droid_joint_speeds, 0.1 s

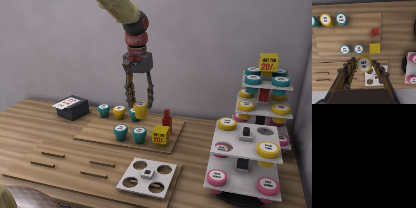R joints 3 15 28 84 0 52 -12, 633 -31 209, 0 0 -100, 15 -99 0, 56. Torso joints 259. Base. Camera -122 -487 618, 80 42 -43, 45 -89 -4

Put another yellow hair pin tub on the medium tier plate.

[0.38, 0.04, -0.09, -0.11, 0.00, 0.16, -0.38, 0.60, 0.000, 0.000, 0.000, 0.00]
